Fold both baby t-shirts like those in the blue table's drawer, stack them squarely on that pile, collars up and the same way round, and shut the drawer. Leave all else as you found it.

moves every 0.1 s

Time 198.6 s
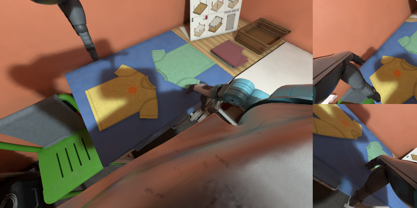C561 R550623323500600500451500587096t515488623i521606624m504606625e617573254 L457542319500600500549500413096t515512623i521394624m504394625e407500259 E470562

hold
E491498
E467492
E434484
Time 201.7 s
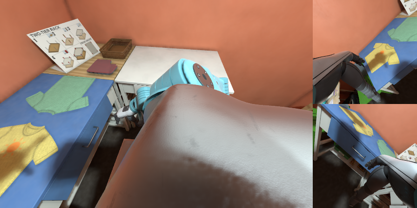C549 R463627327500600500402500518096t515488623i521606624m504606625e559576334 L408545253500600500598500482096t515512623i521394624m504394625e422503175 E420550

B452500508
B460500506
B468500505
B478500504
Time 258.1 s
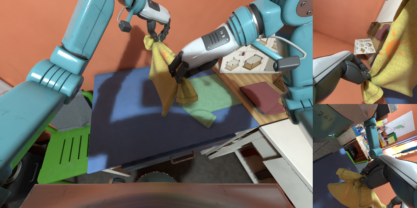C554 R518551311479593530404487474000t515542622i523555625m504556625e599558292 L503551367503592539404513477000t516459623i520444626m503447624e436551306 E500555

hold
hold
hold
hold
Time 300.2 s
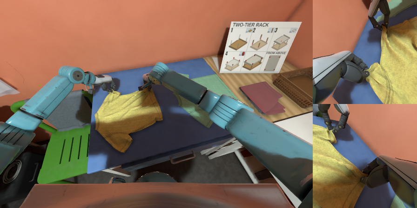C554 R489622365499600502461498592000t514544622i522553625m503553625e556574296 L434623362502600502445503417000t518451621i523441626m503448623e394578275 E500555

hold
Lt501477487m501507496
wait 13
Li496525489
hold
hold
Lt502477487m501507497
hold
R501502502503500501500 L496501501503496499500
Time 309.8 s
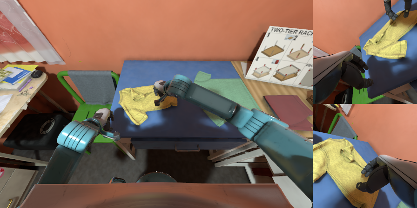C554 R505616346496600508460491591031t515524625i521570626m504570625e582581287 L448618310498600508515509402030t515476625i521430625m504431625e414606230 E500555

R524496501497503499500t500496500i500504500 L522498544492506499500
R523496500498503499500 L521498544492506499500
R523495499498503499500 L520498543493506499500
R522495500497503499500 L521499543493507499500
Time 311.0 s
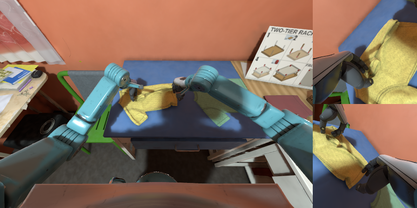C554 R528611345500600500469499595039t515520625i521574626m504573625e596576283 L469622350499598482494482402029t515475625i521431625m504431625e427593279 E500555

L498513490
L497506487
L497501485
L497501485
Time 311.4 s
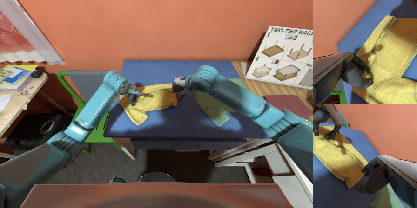C554 R528611345500600500470500595039t515520625i521574626m504573625e596576283 L468625345499598483494483402029t515475625i521431625m504431625e424596274 E500555

L498501486
L498499484501499500500
L498487478505497500500
L500477471508494500500t500501500i500499500m500499500
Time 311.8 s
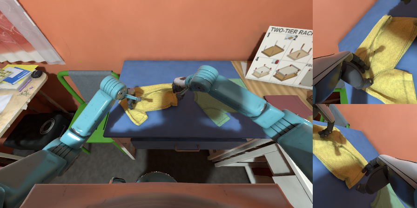C554 R528611345500600500470500595039t515520625i521574626m504573625e596576283 L467624338500599486496486401029t515475625i521431625m504431625e421598269 E500555

L507476467509490501500
L515483464507487501500
R500500500 L520488463506486501500
L519489465505486501500
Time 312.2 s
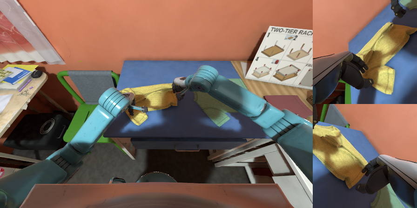C554 R528611345500600500470500595039t515520625i521574626m504573625e596576283 L472616324500600498512498401031t515476625i521430625m504430625e424603261 E500555

L512493478503491500500
L505497491
hold
hold
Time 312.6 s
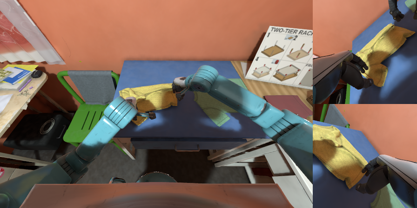C554 R528611345500600500470500595039t515520625i521574626m504573625e596576283 L475614318501600500520500402031t515476625i521430625m504430625e428604259 E500555

hold
hold
R498511498501501500500t500504500i500497500m500498500 L504509498501496501500t500499500i500501500e502501498
R496522496502502500500t500505499m500499500 L508517495502492501500
R495528495502503501500t501515497i500491498m500496499 L510522492503490501500
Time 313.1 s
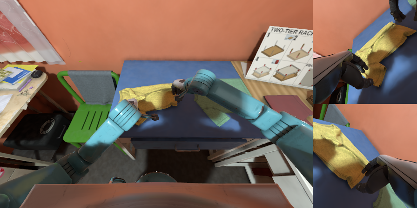C554 R527616344500600502471498596034t515523624i521572626m504572625e596579281 L476617317499600502525502403030t515476625i521431625m504430625e429605258 E500555

R495526495503503501500t500502500i500497500m500497500 L509521493503491501500
R496520497t500507499i500495499m500497500 L505517496502494501500
R498514499t499495502i500502501m500500501 L502513498
R500511500t500496501m500500501 L500510500
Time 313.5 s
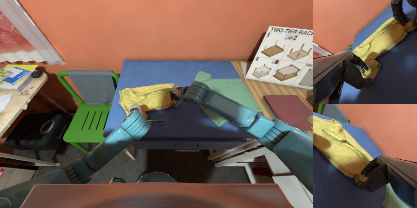C554 R525624343499600504473496596023t515530624i521566625m504569625e594583278 L479624315498600505534505406029t515475625i521431625m504430625e431607254 E500555

R500511500 L500510500
R500510500m500499500 L500510500
R500509500t500499500 L500510500
R500506500
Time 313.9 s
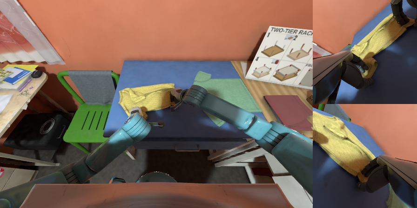C554 R525628343499600504473496596029t515525624i521569626m504569626e594584277 L479628315498600505534505406029t515475625i521431625m504430625e430607252 E500555

hold
L500503500
Lt500501500
hold
Rt500502500i500498500m500499500 Lt500498500m500501500
Rt501507499i500495499m500497499 L499502501t501492498i500505499m500503499
R500503501t501515496i500490497m500495498 L499502502t501483496i500510498m500505499
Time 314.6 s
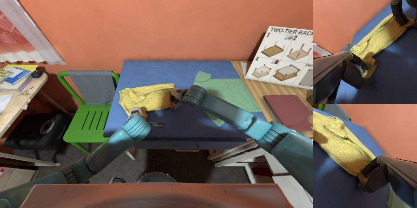C554 R525628344499600504473496596027t515525624i521567625m504568625e593584278 L479628315499600504534504406027t515474624i521432625m504431625e430607252 E500555

Rt502526492i499484495m500491497 L498502504500500500500t503473491i499516495m501509497
R500502502t503525491i499486495 L499501503t503472488i499518493m501511496
R500500501t503522490i499486494m500491497 L499500502t502480491i499514495m500509497
R500500501i500486495m501493498e501497503 L499500502i500513495m500506498
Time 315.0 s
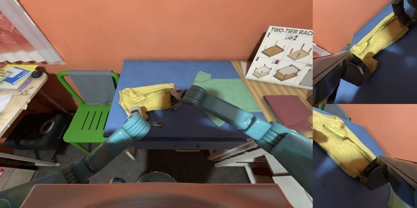C554 R525629344499600504473496596001t516542620i520557622m504559622e593584277 L478629316499600504534504406000t516455619i520442622m505443621e430607252 E500555

R499500503t503519491m501494498 L499500504t503483492i500515495m500504500
Rt502520491i499484494m500495499 L499500504t503482492i500517494m500504500
Rt502521490i498483493m500494499 Lt503482491m500504499
Rt502522490i498482493 Lt503480490i498518492m500505498
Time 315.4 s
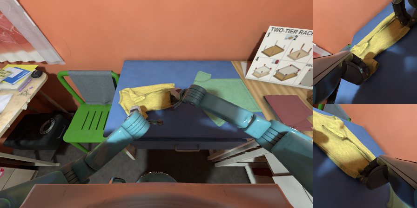C554 R525628345499600504473496596000t517543621i521557624m504556622e593583278 L478628317499600504534504406000t516453620i522443624m504445622e430607253 E500555

Rt502523489i499481492m500493498 Li498518492m500506498
Ri499480492
Rt502524488m500493497 Lt504480490i499519492
Rt504524488i497480491m501493497 Lt503480490m501506498
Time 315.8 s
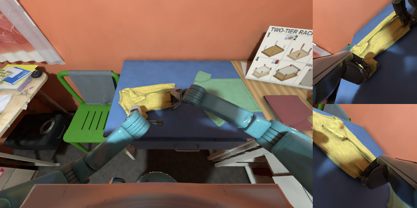C554 R525628345499600504473495596000t513544621i517556624m503553623e593583278 L478628317499600504534504406000t515451620i525448623m504446622e430607253 E500555

Rt506524488 Lm501507498
Rt506525487i501479490 Lt504480489m501508497
Rm500492497 Li496514494
Rt504525487i496481491 Li496514493
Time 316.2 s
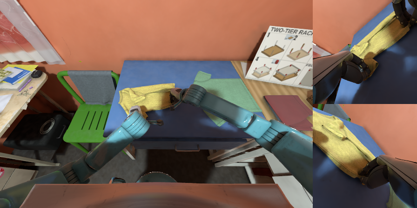C554 R525628345499600505473495596000t515544621i523554624m505554623e593583278 L478628317499600504534504406000t514450620i524449623m504445623e430607253 E500555

Lt504480489i495513494m500509497
Ri497480491 Li495507496m500510496
Lt504482490
Rt505526487i498479490 Li496509495m501510496
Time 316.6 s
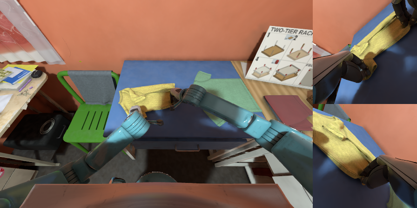C554 R525628345499600504473495596000t513544621i520555625m504553623e593583278 L478628317499600504534505406000t514446618i521453622m503446624e430607253 E500555

Li498512494
Rm501492496
Ri498478489m501491496
Rt505527486
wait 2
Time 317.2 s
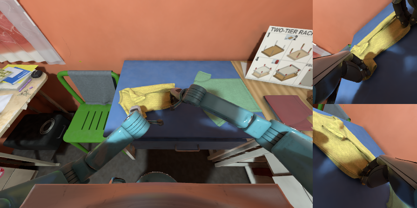C554 R525628345499600505473495596000t514545622i522554625m503553624e593583278 L478628317498600504534505406000t514446618i522455621m503446624e430607253 E500555

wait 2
R502498499 L498497500499499499500
R504495498 L495492499498498499500
R505492497 L494489499497498499500
R504492497 L495490499497498499500e499497507
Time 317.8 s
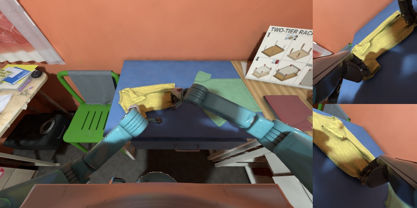C554 R526626344499600504473496596000t514545622i523554625m503553624e595583278 L476626317500600502536502407000t514446618i522455621m503446624e430607253 E500555

R503495498 L496494500t505483490e499498505
R502498500 Le499499502
hold
hold
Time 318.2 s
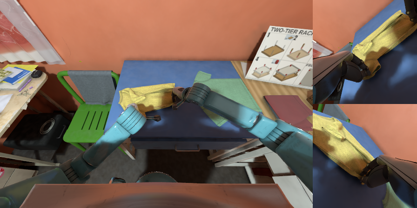C554 R527625343499600504473496596000t514545622i523554625m503553624e596582278 L475624317500600500537500407000t514445618i522455621m503446624e430606255 E500555

L500500500
hold
R500498501499500500500 L500494502500501500500
R499495503498501500500 L498484507500503500500
R500493504497502499500 L497476511500504500500
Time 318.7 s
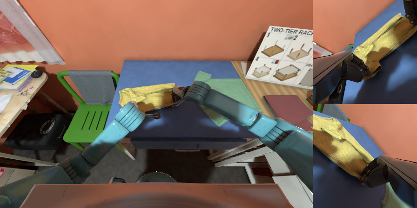C554 R527624344499600502474497597000t514545622i523554625m503553624e595582279 L475620319500600500534500406000t514445618i522455621m503446624e430606257 E500555

R500492505497503499500 L497474512500505500500
R500493506497502499500 L497476516499505500500
R499494508497501499500 L496479523497506500500
R498495510497500499500 L495482528496507499500
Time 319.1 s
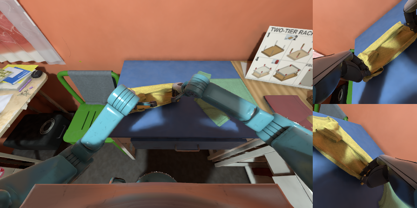C554 R527621347501600498477502597000t514545622i523554625m503553624e593580282 L473610326500600498526498404000t514445618i522455621m503446624e431602265 E500555

R498495510497500499500 L495483529497508499500e492482529
R498496509496500499500 L495486528497507499500e487480528
R499497509496500499500 L495492526497506499500e488482524
R498499509496500500500 L496497525496506499500e490484520
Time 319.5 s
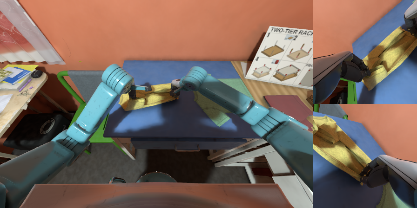C554 R526620350502600492476508597000t514545622i523554625m503553624e590578286 L472606337501600492517492402000t514445618i522455621m503446625e428595276 E500555

R499500508497500499500 L496499525496505499500e491484518
R499500508497500499500 L496498525496505499500
R499500508496500499500 L496498524497506499500
R499501509495500499500 L496502526496507499500
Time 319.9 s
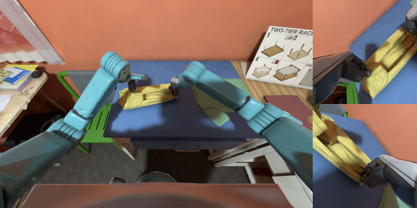C554 R526620354503599487477513596000t514545622i523554625m503553624e586576289 L470605348501599486509486401000t514445618i522455621m503446625e426589283 E500555

R498503510494500498500 L495508529494507500500
R498504511493500498500 L495513531492508500500
R498505511492500498500 L496514532492508499500e503478519
R498504510492500498500 L496515528493508499500e501477518
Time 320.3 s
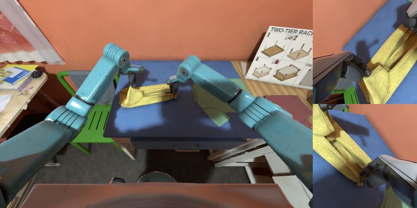C554 R525621357506597476477524594000t514545622i523554625m503553624e580574293 L468610360499597475497475403000t514445618i522455621m503446625e428581290 E500555

R499505507493500498500 L496516521494506500500e503482514
R499505505494500498500 L497517514495505500500e508488510
R499505505495500499500i497479490 L499517512495505500500
R499505504495500499500 L499518511495505501500
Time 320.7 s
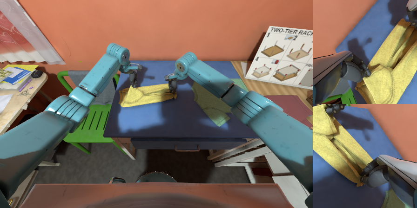C554 R525624360508594468478533592000t514545622i522554625m503553624e573571296 L467617366497594467490466406000t514445618i522454621m503446625e431575296 E500555

R500507502495500499500m502490495 L499521508495505501500
R500505502497500499500i498478489 L499517505497504501500
L500509502499502500500
Rm500490495
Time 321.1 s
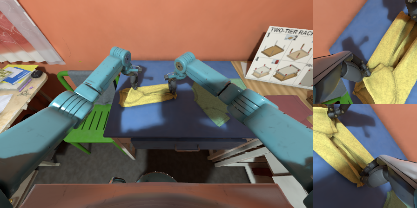C554 R525625360509593464478537590000t514545622i522554625m505553624e570570297 L467623368494593463486463408000t514445618i522454621m503446625e436572298 E500555

hold
hold
hold
R500501500499500500500
hold
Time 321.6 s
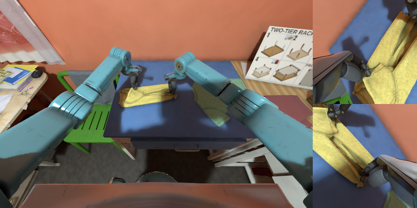C554 R525625360509593464478537590000t514544622i522554625m504553624e570570297 L467623368494593463486463408000t514445618i522454621m503446625e436572298 E500555

hold
hold
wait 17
R500499501502500500500t505525487i498481491m501492496 L500499500502500500500t505487492i498509495m501509495
R500498501504500501500t503511494i498491495m500499498 L500498501503500499500t503500499i499501499m501502498
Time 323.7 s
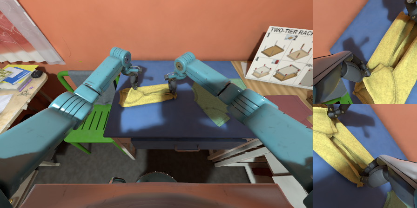C554 R525625360509593465478536591000t513545622i520554625m504553624e570570297 L467623368495593465486464408000t512445618i520454622m503446624e435573297 E500555

Rt502493501i500505500m500508501 L499498501t502518505i501487503m501493500
R500498501t502485502i501510500m500511501 L500498502502500500500t503526507i501483504m501490501
R499496506504500501500t502483503i501511501m501511502 L499495504503500500500t503530508i501483504m501489502
R498492510508500502500t501489502i500507501m500505501 L498491507505500500500t505532507m501493500
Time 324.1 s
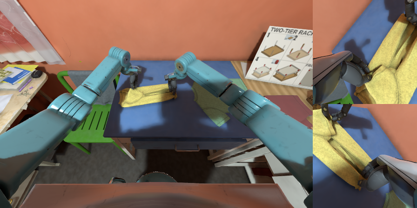C554 R524624362507595470477531592019t515530624i521564625m504565625e572570297 L467621369495595468486468406017t515469624i522439625m504435626e434573297 E500555

R499491512509501502500t500496500i500502500 L498488509506500499500t502511502i500494501m501498500
R499490511509499502500t500499500i500501500m500501500 L497488508506501499500t499500500
R505489505508494503500t500494500i500506500m500506500 L492488503506505498500t499501499i499494500m500496500
R512487497506489503500m500507500 L486488497506510498500t499503499i500493500m500494500
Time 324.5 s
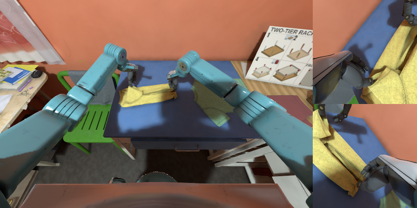C554 R526619365505598482472518594028t515526624i521568626m504569626e575571296 L464616372496597477481477405028t515475625i521433625m505432625e431574296 E500555

R516486493505486503500t500495500i500505500 L483487493507512498500i500494500
R516486493505485503500 L482486492507513497500t500502500
R516486494505485503500 L482487492506513497500
R516486494505485503500 L482487492506513497500
